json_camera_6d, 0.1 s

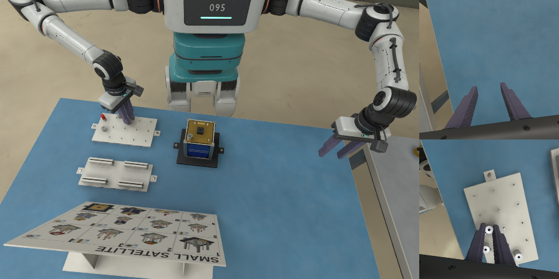R -312 -79 861, -8 51 86, -48 73 -48, 16. L 399 46 728, -8 51 86, -99 -11 -3, 52. Base. Camera 1603, 8 -51 -86
{"right": {"position": [-0.312, -0.079, 0.861], "rotation": [0.874, 0.451, -0.183, -0.479, 0.734, -0.482], "gripper": 0.016}, "left": {"position": [0.399, 0.046, 0.728], "rotation": [-0.083, 0.855, -0.511, -0.993, -0.112, -0.027], "gripper": 0.052}, "base": [0.000, 0.000, 0.000]}

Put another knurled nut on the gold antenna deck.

{"right": {"position": [-0.312, -0.083, 0.855], "rotation": [0.874, 0.451, -0.183, -0.480, 0.733, -0.482], "gripper": 0.000}, "left": {"position": [0.399, 0.046, 0.728], "rotation": [-0.083, 0.855, -0.511, -0.993, -0.112, -0.027], "gripper": 0.052}, "base": [0.000, 0.000, 0.000]}
